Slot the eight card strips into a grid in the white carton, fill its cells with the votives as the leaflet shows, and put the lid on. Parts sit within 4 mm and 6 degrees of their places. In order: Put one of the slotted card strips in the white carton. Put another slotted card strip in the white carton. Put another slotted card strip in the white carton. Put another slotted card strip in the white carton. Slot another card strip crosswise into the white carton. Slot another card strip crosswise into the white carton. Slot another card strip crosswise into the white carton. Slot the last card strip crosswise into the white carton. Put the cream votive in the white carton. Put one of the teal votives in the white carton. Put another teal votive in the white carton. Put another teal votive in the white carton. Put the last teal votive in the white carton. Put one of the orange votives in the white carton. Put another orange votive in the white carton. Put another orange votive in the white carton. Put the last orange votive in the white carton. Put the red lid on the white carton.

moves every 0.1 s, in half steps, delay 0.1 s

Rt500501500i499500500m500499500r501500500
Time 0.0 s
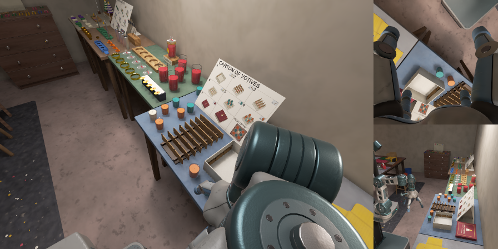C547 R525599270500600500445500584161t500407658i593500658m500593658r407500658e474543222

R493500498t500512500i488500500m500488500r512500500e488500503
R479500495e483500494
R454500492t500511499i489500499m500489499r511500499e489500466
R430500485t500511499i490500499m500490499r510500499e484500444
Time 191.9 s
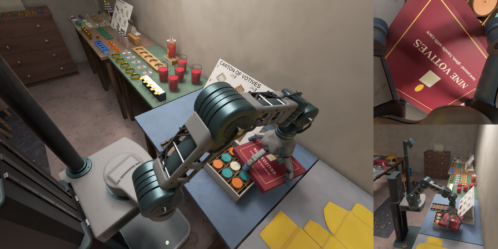C547 R585642338505600499459503591161t500392649i609500648m500608648r391500648e520554310

R421500501500480500500
R423502500498480501500
R423502500498480501500
R429502500497482499500
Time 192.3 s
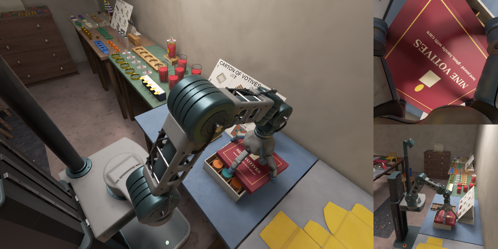C547 R569643339507600499446505584161t500392649i609500648m500608648r391500648e507549306

R448506499498486501500m499492504
R468510502498492501500
R487508501
R496502500
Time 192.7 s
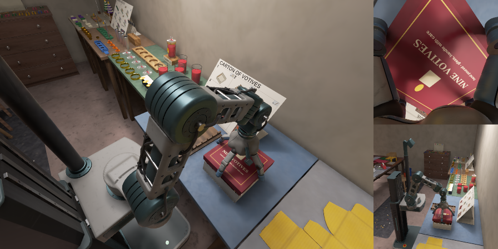C547 R557644339508600498438506578161t500392648i609500648m500608648r391500648e500546303

R500500500501500502500
hold
hold
R501504504e499508496
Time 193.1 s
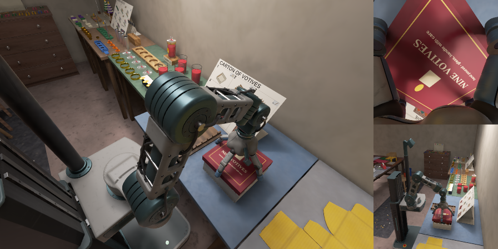C547 R557644339507600498438506578161t500391648i609500648m500608648r391500648e500546303

R500512506501502497500m499493504e500510500
R500516504e504506505
R503516503m499493504
R506512500m499492504
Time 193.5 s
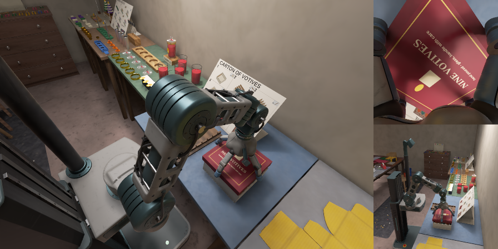C547 R557646340508600499438506579161t500392648i609500648m500608648r391500648e500547304

R508504499m499492504
R511500500m499492505r505500503
R511500500m499492504r505500502
R511502500501500502500m499492505r504500502
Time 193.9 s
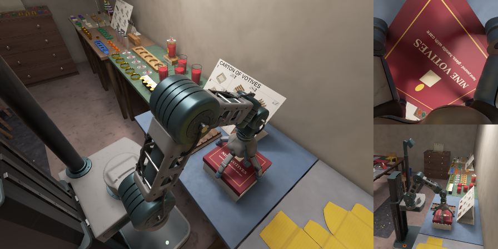C547 R558648340508600498438506578161t500392649i609500647m500609648r392500648e502548304

R506506500500500506500t500504502i493500504r502500501
R507508502501500508500
R505510502502500510500t500503501
R503516503t500502501
